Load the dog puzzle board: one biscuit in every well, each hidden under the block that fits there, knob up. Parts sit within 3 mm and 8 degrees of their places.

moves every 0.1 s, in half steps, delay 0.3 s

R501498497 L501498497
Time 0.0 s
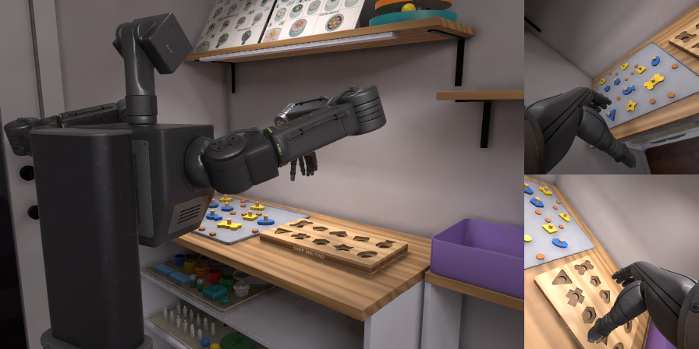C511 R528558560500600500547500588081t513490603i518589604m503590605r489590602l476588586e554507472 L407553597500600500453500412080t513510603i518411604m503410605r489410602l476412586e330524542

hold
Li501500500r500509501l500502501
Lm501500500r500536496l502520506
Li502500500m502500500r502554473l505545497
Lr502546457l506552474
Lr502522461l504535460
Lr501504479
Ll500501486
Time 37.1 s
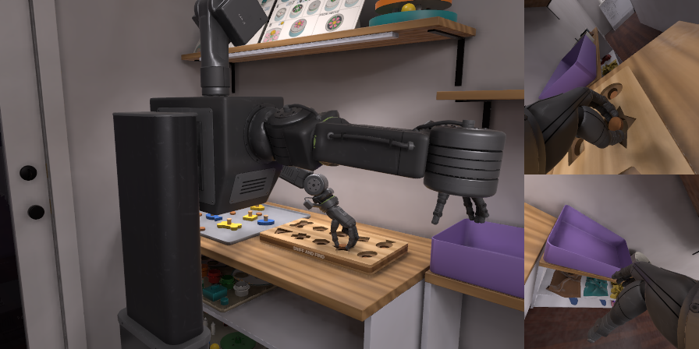C511 R607567468500600500597500524081t513490603i518589604m503590605r489590602l476588586e569522387 L561610547500600500414500551022t512479604i520444605m505443605r492464547l482465543e478535581

Li500498500m500499500r500501503l501502503
Lt501501500r500502507l500502504
Ll500501503
L497490500i500499500r500501503l500500502
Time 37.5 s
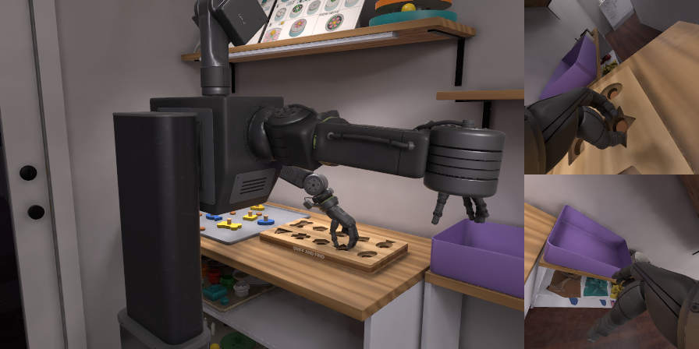C511 R607567468500600500597500524081t513490603i518589604m503590605r489590602l476588586e569522387 L561610547500600500414500551026t512480604i520442605m505441605r492464547l482465543e478535581

L498482499501500498500r500500502
L502470494511502493500r500500502l500500501
L507464485521506487500t500497500i500503500m500503500l500500503e516460500
L520470470535512477500t500495500i500505500m500505500
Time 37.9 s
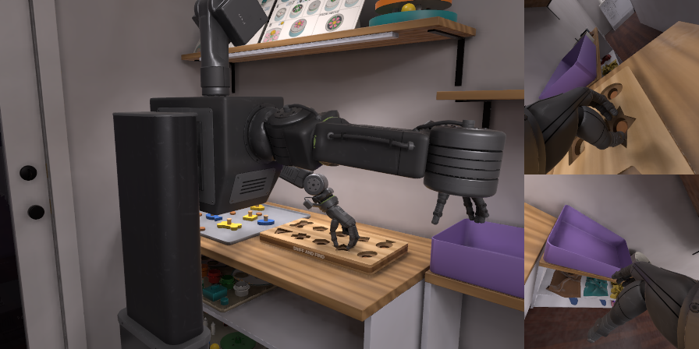C511 R607567468500600500597500524081t513490603i518589604m503590605r489590602l476588586e569522387 L561609547500600500414500550028t513481604i520441605m505441605r492466553l482467547e478535581

L534482456544520472500
L545494446544524469500t500495500i500505500m501505500
L550498446538524469500t500496500i500505500m501505500
L545498452526522478500t500496500i500505500m500505500
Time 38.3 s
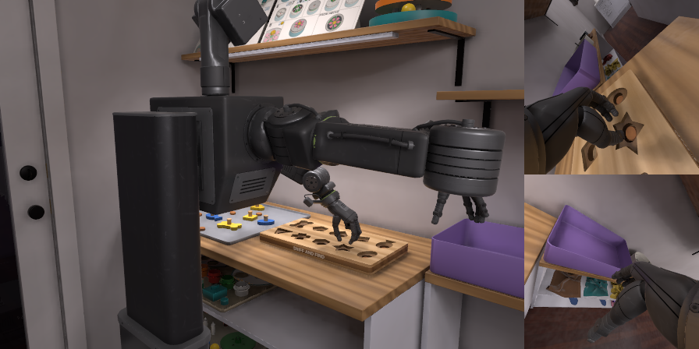C511 R607567468500600500597500524081t513490603i518589604m503590605r489590602l476588586e569522387 L563605545508599513416500554022t513478604i520444605m505444605r492466555l482467550e479530582

L538498461514518486500t500496500i500505500m500505500
L526500475505512494500t500496500i500505500m500505500
L513504485501508498500t500496500i500505500m500505500
L505504494t500496500i500506500m500505500
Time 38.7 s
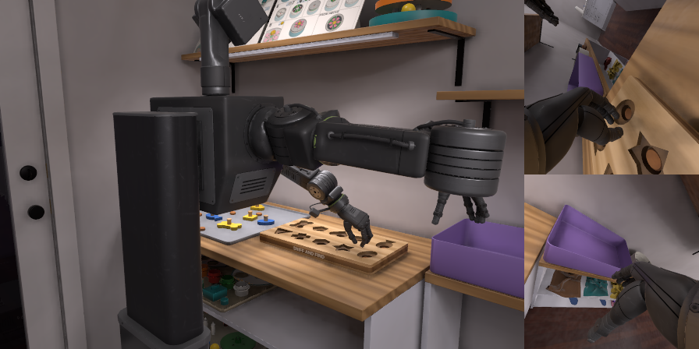C511 R608567468500600500597500524081t513490603i518589604m503590605r489590602l476588586e569522387 L572604537525592530423500564011t513473604i520449605m505450605r492466555l482467550e486533577

L500502497t500495500i500506500m500505500
Lt500495500
Lt499495500
Lt500496499i499503499m500503499
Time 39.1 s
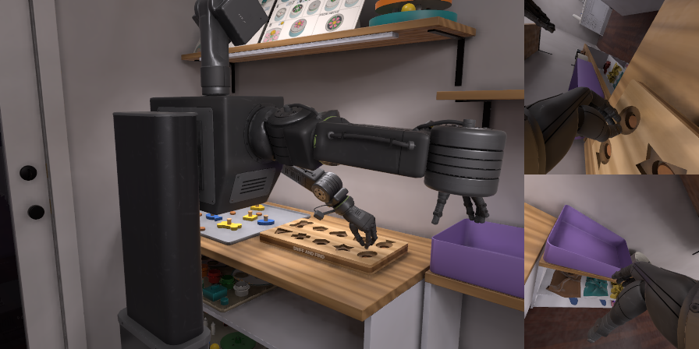C511 R607567468500600500597500524081t513490603i518589604m503590605r489590602l476588586e569521387 L575605534527591530427500568001t513469605i520455606m505455605r492466555l482467550e489533574

Lt500493497i499504498m499504498r500500499l501500498
Lt500496499i499502499m499502499r500500498
Lt500496499m499502499
L497500500t500495499i499502500m500502499r500500498l500500498
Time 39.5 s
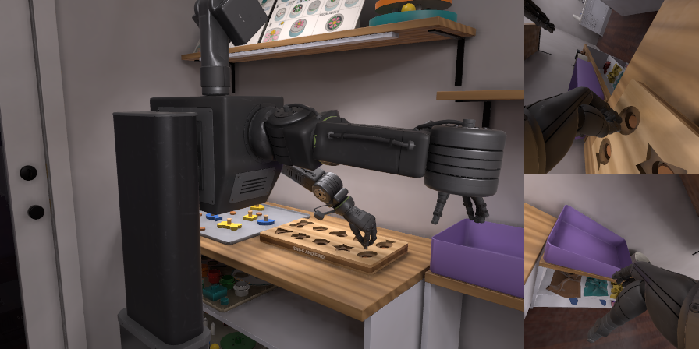C511 R607567468500600500597500524081t513490603i518589604m503590605r489590602l476588586e569522387 L575605534527591530427500568000t513466605i520458606m506458606r492466555l482467550e489533574

L497512500r500499498
L497528500t501496498
L496538499t500497499
L496536499
L496528499t500495499
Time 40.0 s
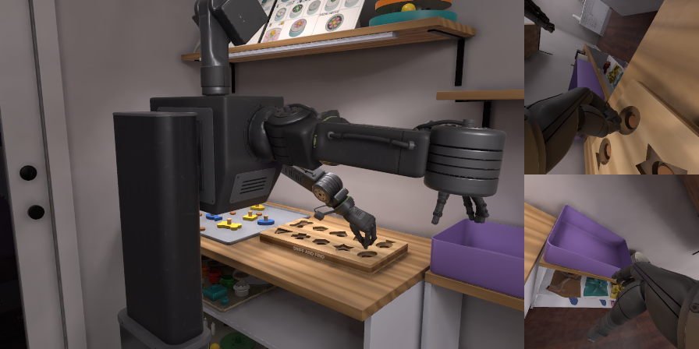C511 R607567468500600500597500524081t513490603i518589604m503590605r489590602l476588586e569522387 L575605534527591530427500568000t512465605i520458606m505458605r492466552l482467547e489534574

L497518500t500496498
L498508499
L501502498t500497499r500500501
L501502498t501495499r499500500e507496495
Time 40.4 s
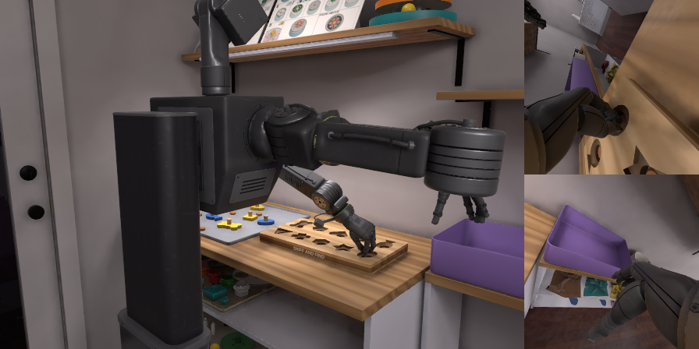C511 R608567468500600500597500524081t513490603i518589604m503590605r489590602l476588586e569522387 L575611534527591530427500568000t512465605i520458605m505458605r492466552l482467547e489538572

L504502498e508496494
Le508496494
Lt501496499
hold
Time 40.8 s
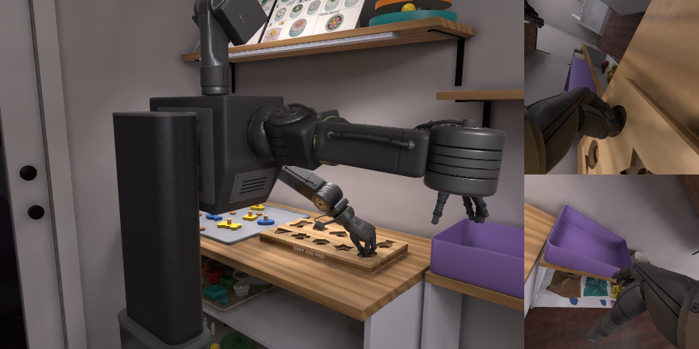C511 R607567468500600500597500524081t513490603i518589604m503590605r489590602l476588586e569521387 L575612534527591530427500568000t512466605i519459605m505459605r492466552l482467547e490539572

Lm500501499
Lr500500501
Ll500500501
hold
Lt501495498
hold
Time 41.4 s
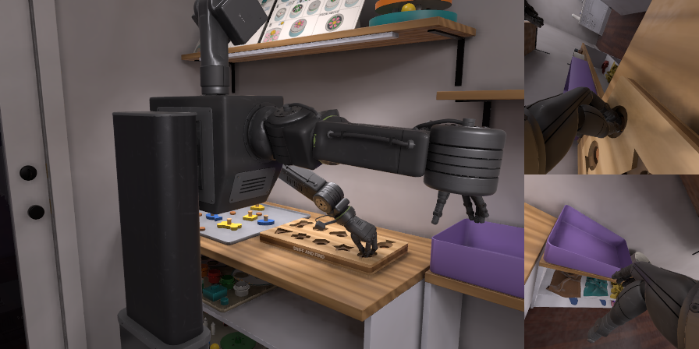C511 R607567468500600500597500524081t513490603i518589604m503590605r489590602l476588586e569521387 L576612534527591530427500568000t512466605i519460605m505458605r491466553l482467547e491538571

Lm500502499
Lt501495498r500500499l501500499
Lt500495498
L497494500t500496499i501499500m500501500
L497476500t500504500i502490502m500493501r500500501l500500501
L491460508501496498500t500515500i502482501m501482501r500500502
L476450532501484498500t500520500i500480500m501481500r500501503l500500502
L455456567500470500500i499486500m500484500r500500502
L436470603496454502500t500509500i499491499l500500501e421498557
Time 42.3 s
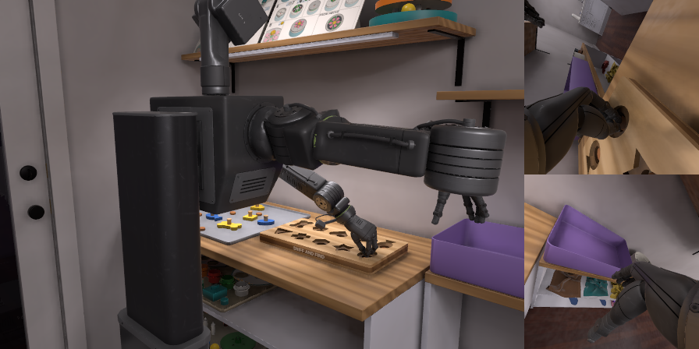C511 R608567468500600500597500524081t513490603i518589604m503590605r489590602l476588586e569521387 L576611534527591530426500568000t512467604i521455606m506455605r491466552l482467547e490537571

L421484629492442504500r500500501l500500501e407502558
L410494649488434505500e396502557
L404498659484428507500e390500551
L401498663479426506500e388496544
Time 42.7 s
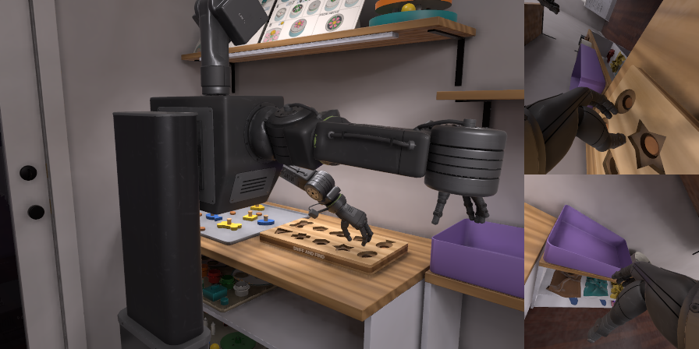C511 R607567468500600501597500524081t513490603i518589604m503590605r489590602l476588586e569521387 L569604545522592533416500554035t512485604i520438606m506437606r491466555l482467549e483535578

L400498664475426505500e391490537
L399498666472426503500
L398498667472428500500
L398498667473428495500
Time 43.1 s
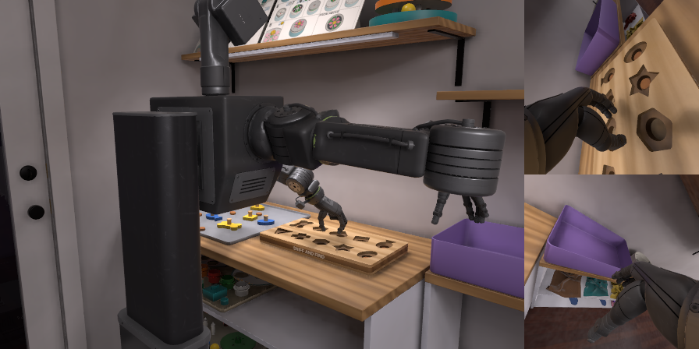C511 R607567468500600500597500524081t513490603i518589604m503590605r489590602l476588586e569521387 L554604571506595529401501517037t512486605i520436605m506436606r491466555l482467550e465536587

L396498666474428494500
L396498666476426491500e424492504
L396498666481426492500e436488502
L396498666486426491500e449492499
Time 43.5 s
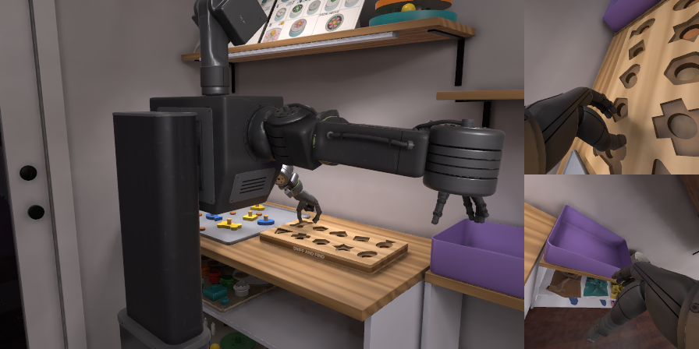C511 R607567468500600500597500524081t513490603i518589604m503590605r489590602l476588586e569522387 L537604597497599514403500476037t512485605i520436605m506436606r491466555l482467550e447534591

L397498664492426494500e467496499
L396498663497426495500e480498499
L400498658500428497500
L405498649500432500500
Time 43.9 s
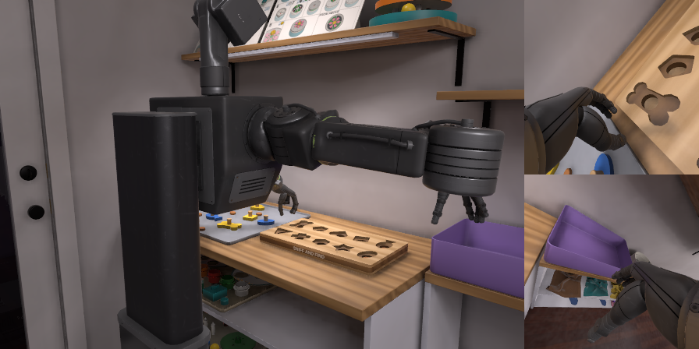C511 R607567468500600500597500524081t513490603i518589604m503590605r489590602l476588586e569522387 L521604624499600501421500439037t512485605i520436605m506436606r491466555l482467550e436533592

L413498636502438501500
L427498616502446501500
L442502592502458501500
L463512560502472501500
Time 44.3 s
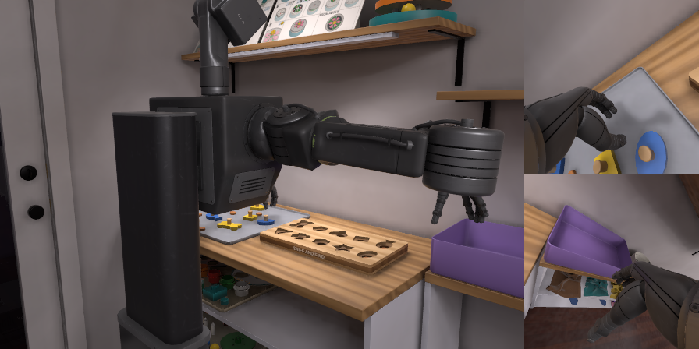C511 R607567469500600500597500524081t513490603i518589604m503590605r489590602l476588586e569522387 L505604650500600499451499413037t512485605i520436605m506436606r491466555l482467550e433533591

L478518533503484503500
L491514514
hold
hold
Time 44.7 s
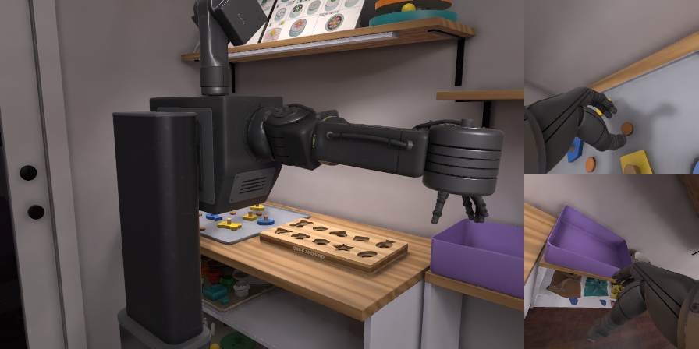C511 R607567469500600500597500524081t513490603i518589604m503590605r489590602l476588586e569522387 L496605664501600499472499404037t512485605i520436605m506436606r491466555l482467550e439535591

hold
hold
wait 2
L501500498
hold
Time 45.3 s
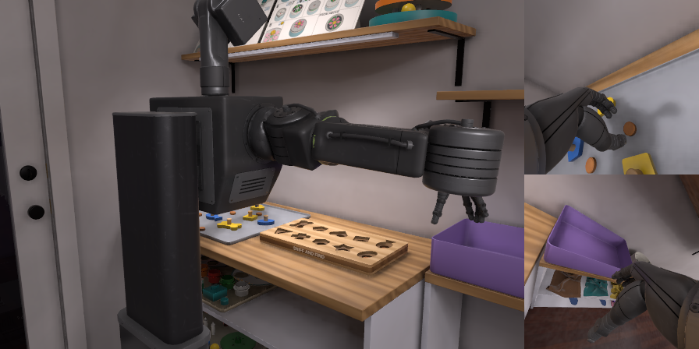C511 R607567469500600500597500524081t513490603i518589604m503590605r489590602l476588586e569522387 L495607666499600500474500403037t512485605i520436605m506436606r491466555l482467550e441536591

hold
L500498497
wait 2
L497514497
L497532497
L497546497
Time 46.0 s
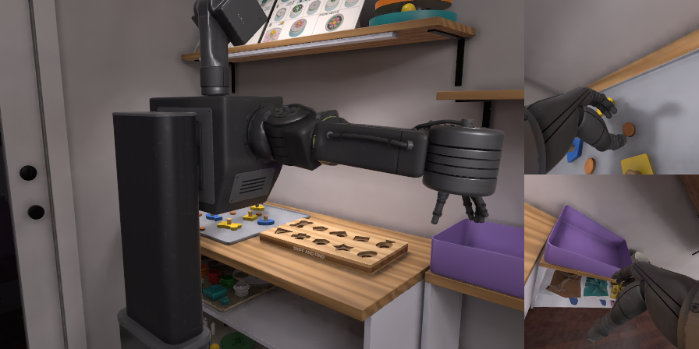C511 R607567469500600500597500524081t513490603i518589604m503590605r489590602l476588586e569522387 L495607666499600500474500403037t512485605i520436605m506436606r491466555l482467550e441536591

L500550497t500496500i500502500m500504499
L498542499t500494500i500505500m500506499
L498532499t500494500
L498518499501500498500t500495500i500504500m500505500
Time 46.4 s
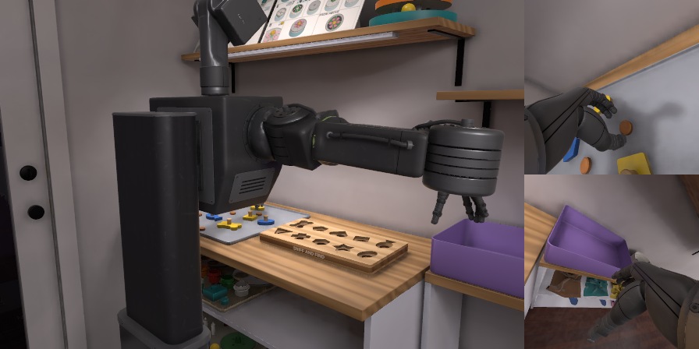C511 R607567468500600500597500524081t513490603i518589604m503590605r489590602l476588586e569522387 L495611666500600500474500403037t512485605i520436605m506436606r491466555l482467550e443538590

Lt500496500i500504500m500504500
Lt500497500i500504500
Lt501496499i500502500
Lt501492498i499502499m499503499r500500498l501500498
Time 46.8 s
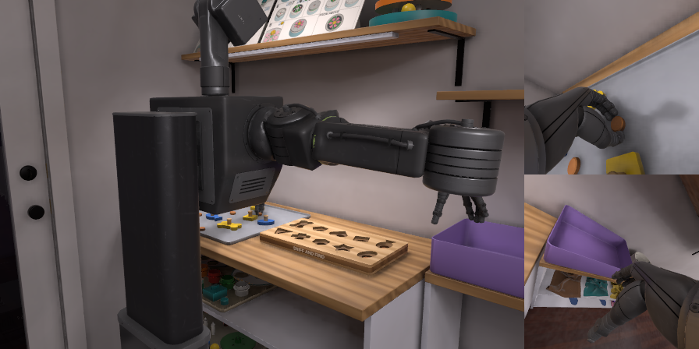C511 R607567469500600500597500524081t513490603i518589604m503590605r489590602l476588586e569522387 L495617666500600500474500403025t512479605i520441605m506442605r491466555l482467550e446542589

Li499502499
Lt500491498i499504499m499505498r500500497
Lt500492498l501500498
L497498497i500505499r500500498
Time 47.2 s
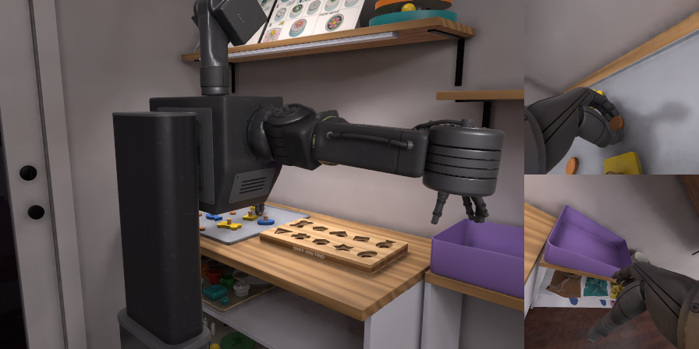C511 R607567468500600500597500524081t513490603i518589604m503590605r489590602l476588586e569522387 L495617666500600500474500403021t513477604i520443605m506444605r491466555l482467550e447542589

L497496497r500500498l500500498
L497480497t500491498r500500498l500500498
L499462494r500500498e483472512
L511440481500502500500r500500498l500499498
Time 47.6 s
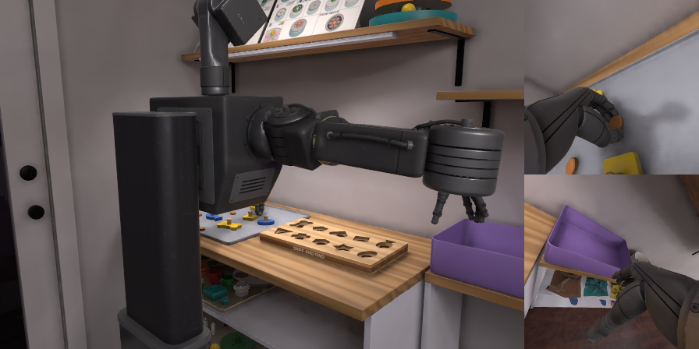C511 R607567468500600500597500524081t513490603i518589604m503590605r489590602l476588586e569522387 L495617666500600500474500403020t512476604i520443605m505445605r492466552l483467547e447542589

L525428458i499505499r500500498
L550438424500506500500t501490498m500505499r500499498
L570456394500510500500t501489497l500499499
L589478368500512500500i499506499m500506498r500499499
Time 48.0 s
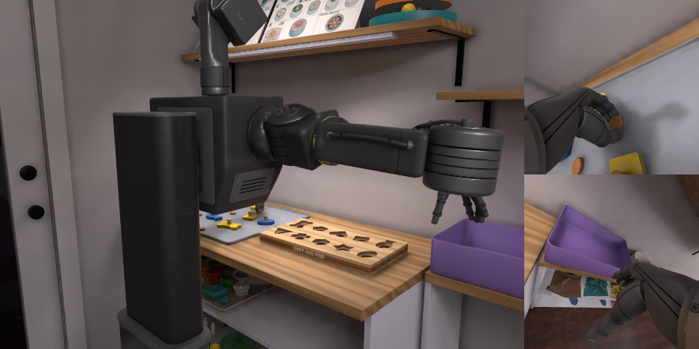C511 R607567469500600500597500524081t513490603i518589604m503590605r489590602l476588586e569522387 L496613665500600501474501403019t512476604i520444605m505445605r492467550l482467545e443539590

L599490356498514499500r500499499l500499499e512496502
L604496350497514500500e531500500
L604498347497514500500e545504499
L599498353498512499500t501491498i499505499m500505499r500499499e555510496
